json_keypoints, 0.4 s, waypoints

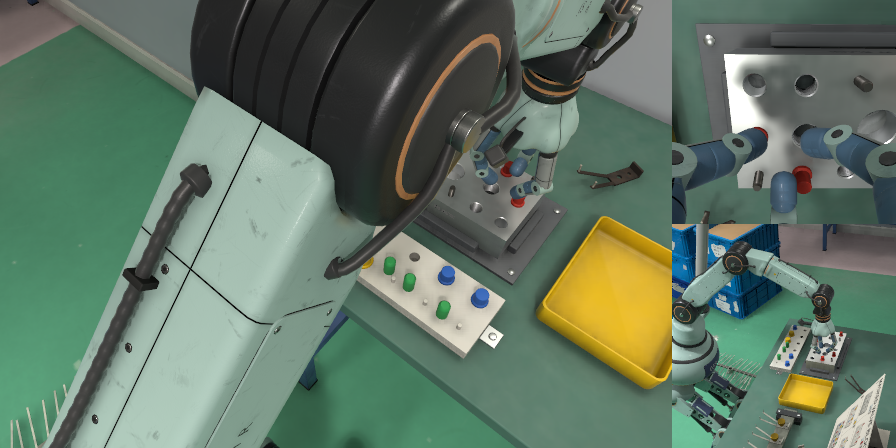R 557 5 86, 0 1 -100, 49 87 1, 26, tips 0 -21 146, 18 10 147, -18 10 146. Base. Camera 95 -108 591, 42 39 -82, 65 -76 -2
{"arm": {"points": [557.1, 4.2, 206.4, 546.2, -15.1, 86.2, 568.7, 24.7, 86.5], "thumb": [0.0, -20.9, 146.4], "index": [18.1, 10.4, 146.6], "middle": [-18.0, 10.2, 146.3]}, "base": [0.0, 0.0, 0.000]}

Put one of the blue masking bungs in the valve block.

{"arm": {"points": [422.2, -51.1, 187.9, 410.6, -70.7, 67.9, 433.4, -30.4, 68.0], "thumb": [0.0, -21.1, 146.4], "index": [18.6, 10.8, 146.9], "middle": [-18.2, 10.2, 146.8]}}
